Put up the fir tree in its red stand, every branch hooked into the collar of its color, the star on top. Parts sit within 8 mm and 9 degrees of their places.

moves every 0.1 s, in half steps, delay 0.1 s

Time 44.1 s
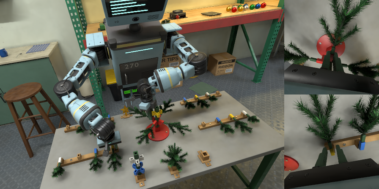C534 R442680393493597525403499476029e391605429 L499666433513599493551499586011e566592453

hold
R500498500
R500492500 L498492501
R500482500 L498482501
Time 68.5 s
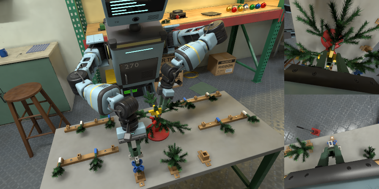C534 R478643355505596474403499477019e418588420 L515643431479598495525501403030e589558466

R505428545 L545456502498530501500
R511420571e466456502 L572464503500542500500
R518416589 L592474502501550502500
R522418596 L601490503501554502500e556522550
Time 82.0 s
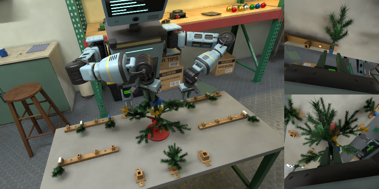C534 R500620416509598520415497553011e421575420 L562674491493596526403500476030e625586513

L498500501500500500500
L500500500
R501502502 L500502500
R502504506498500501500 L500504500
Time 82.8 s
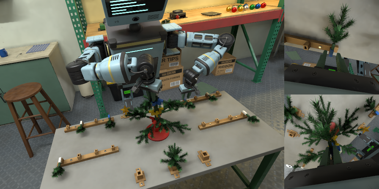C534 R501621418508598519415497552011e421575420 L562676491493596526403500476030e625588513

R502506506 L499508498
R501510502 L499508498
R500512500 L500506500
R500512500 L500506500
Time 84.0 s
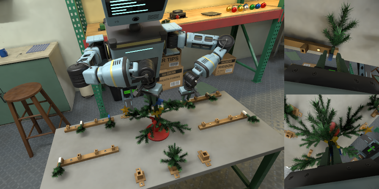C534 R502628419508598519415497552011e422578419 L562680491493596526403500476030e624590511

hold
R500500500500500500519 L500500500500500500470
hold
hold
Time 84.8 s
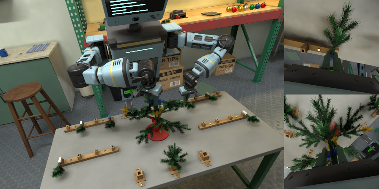C534 R502628419508598519415497552030e421579419 L562680491493596526403500476011e624590512

R499472496 L500468500
R492464496 L502456499500502500500
R469458497500496500500 L510444490500508500500e504472512
R442460501500490500500 L518432475500516500500e505466509
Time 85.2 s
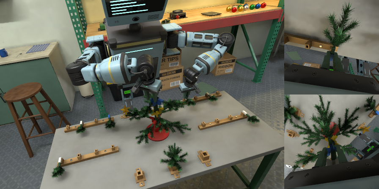C534 R500621418508598519415497552030e421576420 L563672490494596526403500477011e625587514

R408480511500482500500e415490507 L524420463500530500500e501464502
R385508524502474499500e393506515 L523412455500544500500e498460488
R383536536502470499500 L513410453499552498500
R390556546502470499500 L499412457499556498500
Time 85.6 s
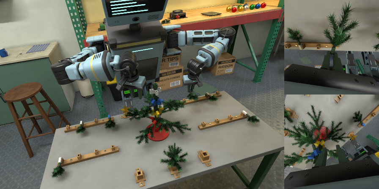C534 R482618421506598520409497541030e404574422 L567656483499597525400499498011e625579515

R401570552502470499500 L479420465500558500500
R409576556503470500500 L462428472498560501500
R415582557503472500500 L448436478498560501500e467454428
R419586559502472499500e426534545 L435444481500558500500e458450420
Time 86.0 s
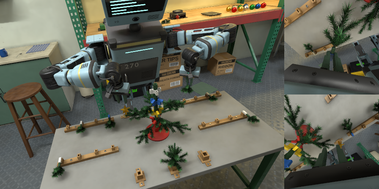C534 R458635434502597522401498516030e383583429 L562636474510597521412499547011e622571504

R420588557502472499500e431530548 L424452482500558500500e446456415
R422588556503474500500 L418460482498558501500e438462414
R423590555503474500500 L412466481500556503500e432468416
R428586551502474499500 L410470478500554503500e421470420
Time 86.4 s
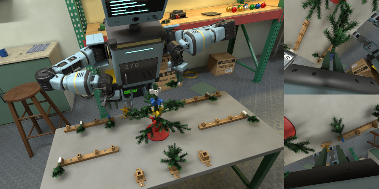C534 R440654447497597524400498495030e368590440 L545626470518597514441499581011e610561486

R438580541502476499500 L406476473500554503500e418474425
R452568529502480499500 L407478468500554503500e410482431
R471550516502488499500 L409482461500554503500e412488440
R489532506500494500500 L411486454500552503500e411492448
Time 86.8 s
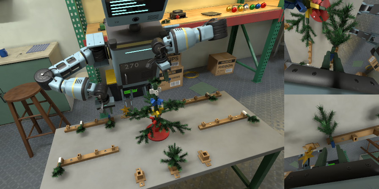C534 R428671456494597525402500478030e358595450 L524620464521598506479498598011e591555469

R497514500 L415488443500552503500
L420494434500554503500
L431498425498552501500
L443500420498550501500
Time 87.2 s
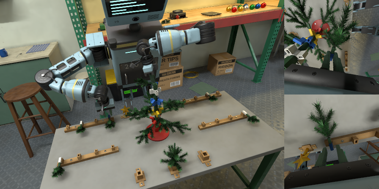C534 R427674456494597524403499477030e358597451 L505618451521598498520498598011e572555459

L459504425500544503500
L475508438500536500500
L489510458500524500500
L497510477498512501500
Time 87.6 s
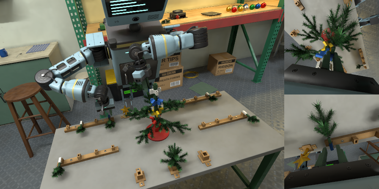C534 R427674456494597524403499477030e358597451 L497619437519598493547498588011e563559454

L501506489498504501500
hold
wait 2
R500502500 L503502500
R500506500 L506504498
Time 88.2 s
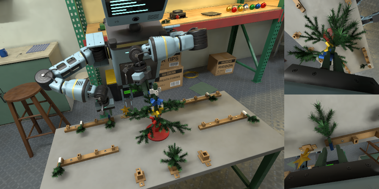C534 R427674456494597524403499477030e358597451 L496621434518598491552498586011e562560454

R501508502 L509504495501500502500
R501508502500498500500 L509504495
R502508499 L507504496500500503500e511496504
R502508499 L507506496
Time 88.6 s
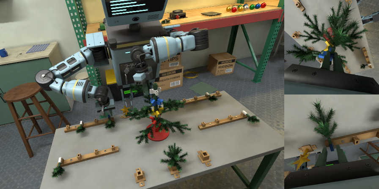C534 R427675456493597524403499476030e359597450 L498621433517598492552498586011e564561454

R500508500 L508506494501500502500
R500508500 L505508496
R500506500 L502510499
R500506500 L498510501
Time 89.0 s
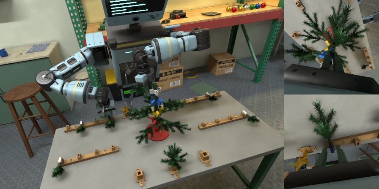C534 R427677456493597524403499476030e359598450 L500623432516598492552498586011e566561455

R500508500 L498510501
R500508500 L498512501
R500506500 L500512500
R500506500 L500510500
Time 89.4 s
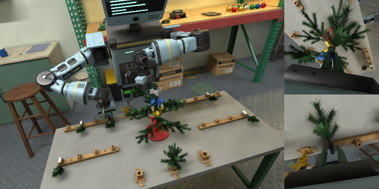C534 R427679456493597524403499476030e359599450 L499625432516598492552499586011e566563454

R500508500 L500510500
L500512500
L500512500
hold
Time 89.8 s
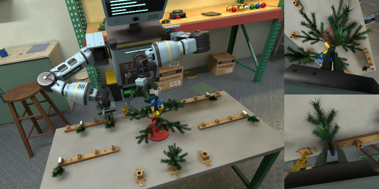C534 R427680456493597524403499476030e360599450 L499628432516598492552498586011e566564454

hold
hold
R500500500503500500470 L500502500500498500519
hold
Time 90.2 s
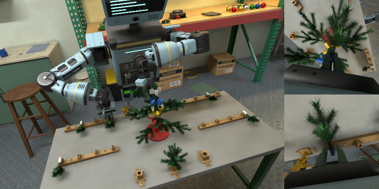C534 R427680456493597524403499476029e360599450 L499628433516598492552499586011e565565454

R500500500500500500500 L500500500
R500500500
R500498500 L500496500
R500490500 L500490500
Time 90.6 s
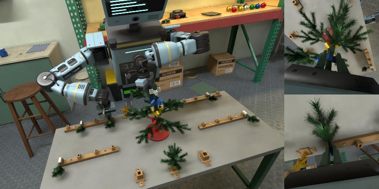C534 R427680456493597525403499476011e360599450 L499629433516598492551498586030e565565454

R500480500 L498482501
R500470500 L497472503
R500458497500498500500 L499468508
R500444484500488500500 L508474529500498500500
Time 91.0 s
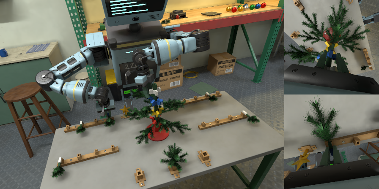C534 R427675456493597525403500476011e359598450 L499624433516598492551499586030e565563454

R502432470500478500500 L526490551500490500500e529484513
R505416455498470501500 L551512562500472500500e552492519
R507402445498468501500 L570530564499456498500e563502523
R514396442500466500500 L584536555499448498500
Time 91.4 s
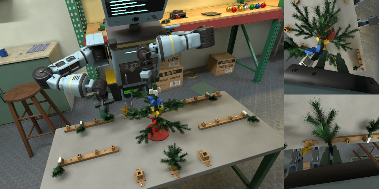C534 R428658448489597522409499459011e359592449 L507623444517598494538499593030e572560457

R520398445500464500500e531454465 L592538543500448500500
R528398452500462500500 L599538533502450499500
R537398460500458500500 L604536526500450497500
R547402472499456498500 L606534522500452497500
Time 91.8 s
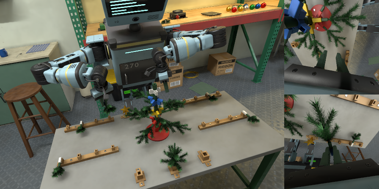C534 R433635437484597519424500435011e365582441 L528632453519598501499499600030e590563465

R557408484499454498500e565442457 L608534515500454497500e582520572
R566420498499450498500e572420462 L608532510500454497500e573520577
R573430510499450498500e580416468 L609530504502454499500e566518581
R579442521500450500500e588420475 L609532501502456499500
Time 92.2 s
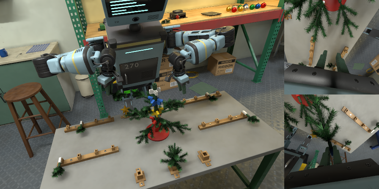C534 R446615434480597511452500412011e379569432 L552639456519598508464499593030e608569481

R584454530500448500500e595436477 L610530498499456498500
R589468536500448497500e599460479 L610530496500456497500
R591478539500448497500 L610530493500458497500
R593492541500448497500 L612530491500458497500
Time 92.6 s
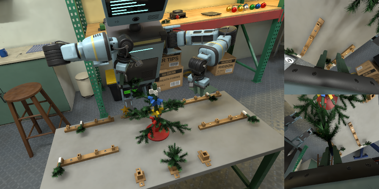C534 R465606441478597502490500400011e399555427 L576646455516598515434499576030e620573499

R596500538500448497500 L612528489502456499500
R595510531502448496500 L610532486502458499500e510512531
R596518523502446496500 L608532484500458497500e505508519
R593526509502444496500 L607532482500458497500e503512510
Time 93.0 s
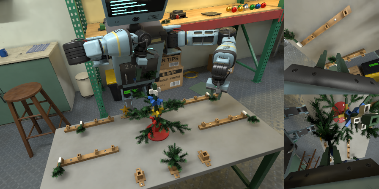C534 R487606448480598494531500405011e424554424 L601653452511597520413499550030e624578509

R589532495500444497500 L604534482502458499500e500514500
R582536474500444497500 L604536479500456500500e496514485
R571538457500446497500 L602538479500456500500e492514471
R549538450500454497500 L596542481502456499500
